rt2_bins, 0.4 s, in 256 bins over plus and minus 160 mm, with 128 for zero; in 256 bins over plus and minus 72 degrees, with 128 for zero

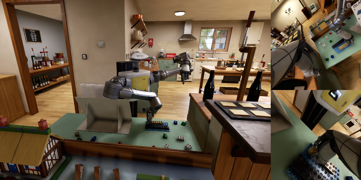R 395 -118 29, 0 0 -100, -86 51 0, 19, tips 15 31 133, 25 71 135, 6 63 133, -12 46 60. L 461 201 340, 0 0 -100, -71 71 0, 34, tips 13 -16 134, 16 -85 135, 7 -47 80, -11 -44 71. Base. Camera 1141 -847 637, -75 58 -30, 61 79 0

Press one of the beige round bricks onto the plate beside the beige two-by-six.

0 129 129 138 128 128 128 201 125 103 138 130 142 132 128 139 132 128 128 128 128 128 128 128 128 128 171 128 128 128 128 128 128 128 128 128 128 128 128 128 128 128
